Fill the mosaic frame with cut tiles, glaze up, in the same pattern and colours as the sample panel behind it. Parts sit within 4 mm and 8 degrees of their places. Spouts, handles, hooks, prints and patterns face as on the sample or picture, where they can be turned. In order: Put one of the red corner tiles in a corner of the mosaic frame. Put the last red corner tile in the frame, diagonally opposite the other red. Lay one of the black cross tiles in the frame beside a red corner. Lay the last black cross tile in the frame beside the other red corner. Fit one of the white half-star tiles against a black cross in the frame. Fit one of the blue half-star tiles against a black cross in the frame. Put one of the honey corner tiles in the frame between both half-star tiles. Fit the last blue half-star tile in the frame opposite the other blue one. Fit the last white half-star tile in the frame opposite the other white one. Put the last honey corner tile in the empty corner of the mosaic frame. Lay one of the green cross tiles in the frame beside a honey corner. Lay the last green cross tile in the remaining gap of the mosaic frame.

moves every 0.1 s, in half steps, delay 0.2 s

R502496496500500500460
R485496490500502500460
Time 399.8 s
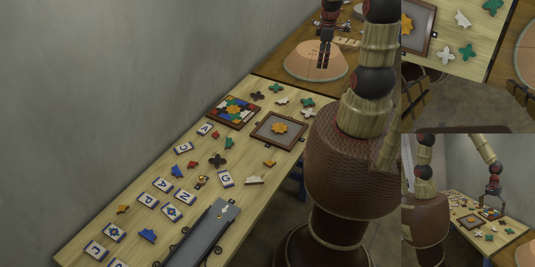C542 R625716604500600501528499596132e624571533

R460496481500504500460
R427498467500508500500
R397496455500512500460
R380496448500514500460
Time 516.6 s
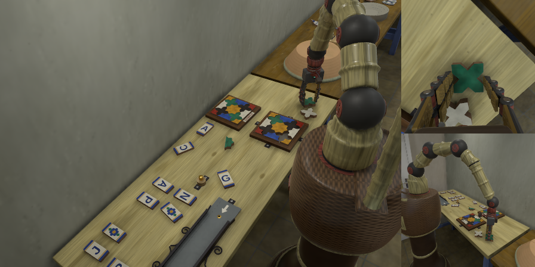C542 R617772605500600500599500512058e611621540

R463432439
R444448410
R434470396
R430486394497498501500
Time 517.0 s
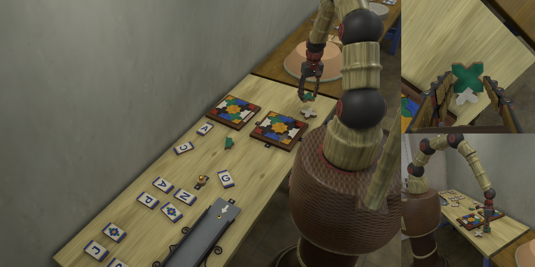C542 R611759596500600501599500513058e608608533

R429498391497498501500
R431498392
R432498390
R432498390499498502500
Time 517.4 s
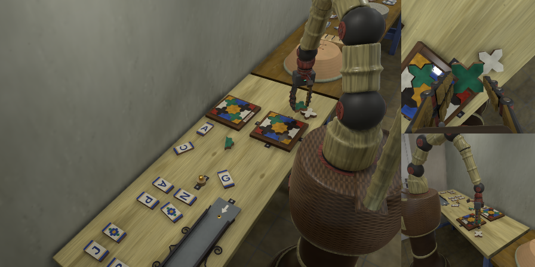C542 R596757573501600501599499513058e599597523

R431504392
R433512398
R447526417
R463536442
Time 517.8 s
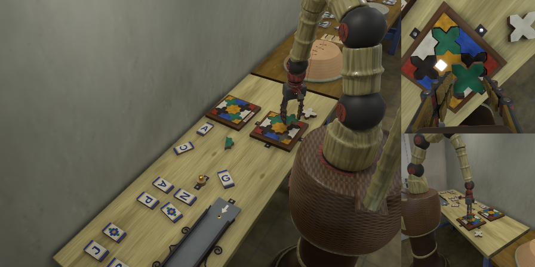C542 R581758551500600501599499514058e589592514

R483532468499498502500
R496522486
R499508497
hold
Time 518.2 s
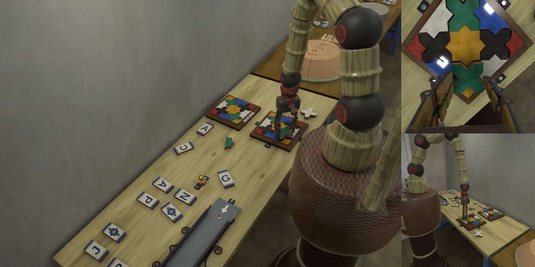C542 R574765540500600500599500515058e581595514

hold
hold
R499498497
R499502497
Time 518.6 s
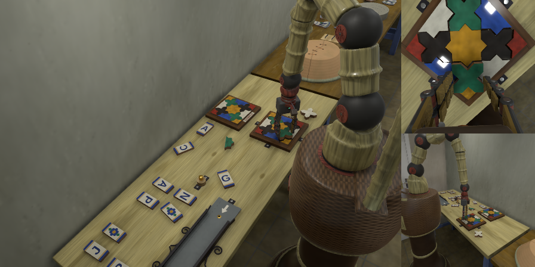C542 R573766540500600500599500515058e581596514

R499506497500502500500
R502510496
R502512496500500500500
R502512496
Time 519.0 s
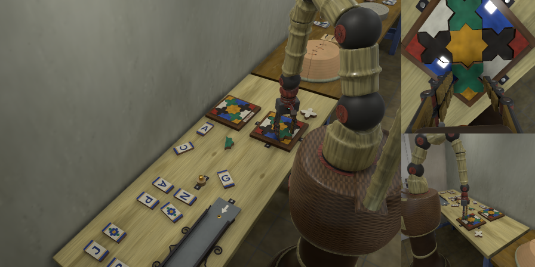C542 R573767540500600500599500514058e580597515

R501506498
R501502498
hold
hold
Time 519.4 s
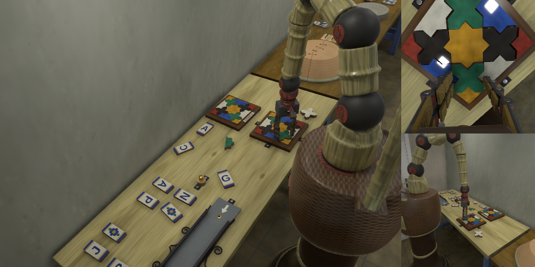C542 R573770540500600500599500514058e580600517

hold
R501496498500500500510
R501496498500500500508
hold
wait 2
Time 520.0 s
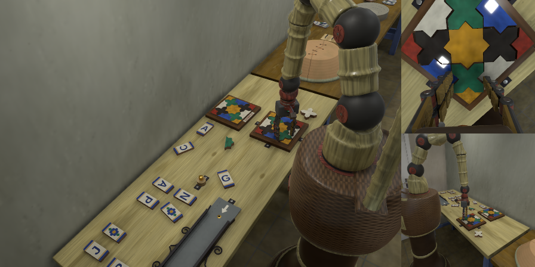C542 R573770540500600500599500514058e580600517

hold
hold
R501486498
R501472498
R503446499
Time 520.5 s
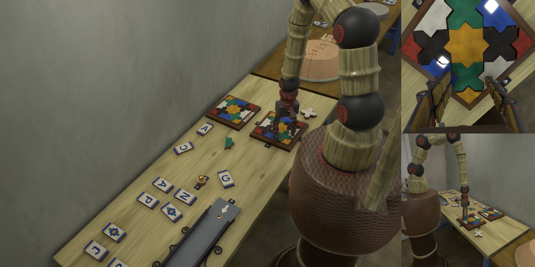C542 R573770540500600500599500514066e580600517

R503422499500500500540
R500396504500500500540
R499380511500500500540
R496394525500500500540
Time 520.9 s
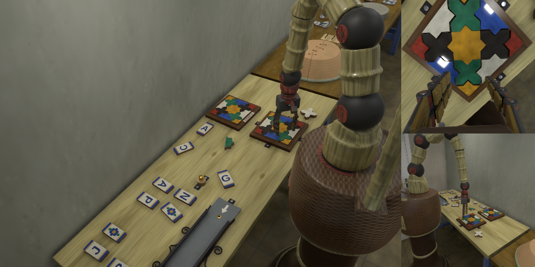C542 R573760540500600500599500514066e582591510

R495426538498500499540
R496462537498500499540
R497486530498500499540
R500496513500500500540
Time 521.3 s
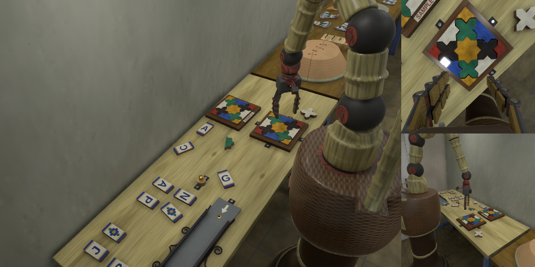C542 R573739545500600501599500515076e586578499

R499496502500500500539
hold
R502496496
hold
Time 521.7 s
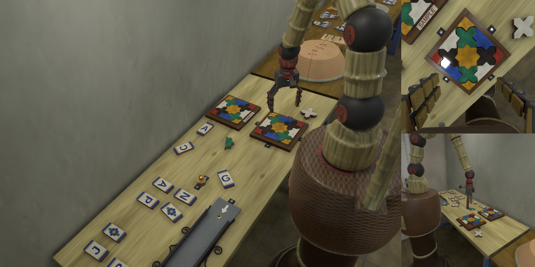C542 R572738549500600500599500515111e586578500

hold
hold
hold
hold
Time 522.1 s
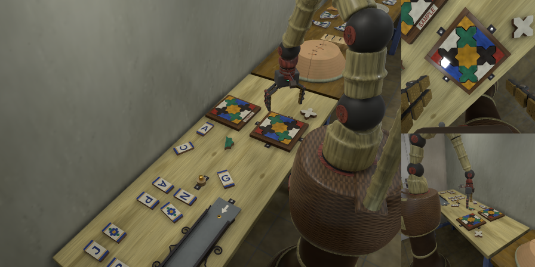C542 R572738549500600500599500515132e586578500

hold
hold
hold
hold
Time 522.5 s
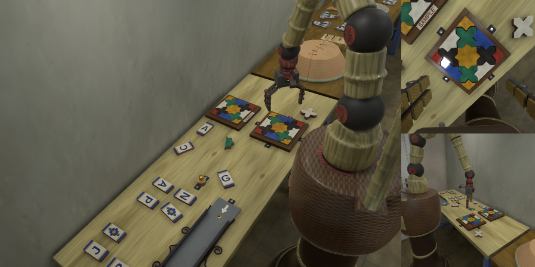C542 R572738549500600500599500515132e586578500

hold
hold
hold
hold
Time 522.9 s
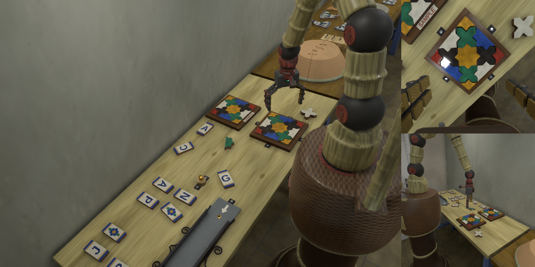C542 R572738549500600500599500515132e586578500

done
